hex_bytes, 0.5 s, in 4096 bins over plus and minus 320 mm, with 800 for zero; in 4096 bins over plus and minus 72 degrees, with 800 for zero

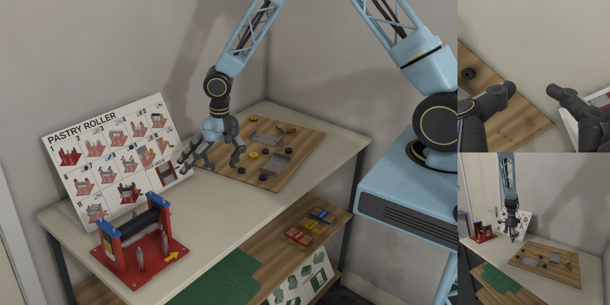R -29 755 1165, 1 100 -1, -97 1 -23, 45, tips 0 -39 176, 30 124 157, 0 29 178, -30 124 157. Camera 1707, 0 52 85, 100 1 0

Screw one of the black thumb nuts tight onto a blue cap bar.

6BD6558877FF7F64D5C228008107FF8008077FF800805800800806800
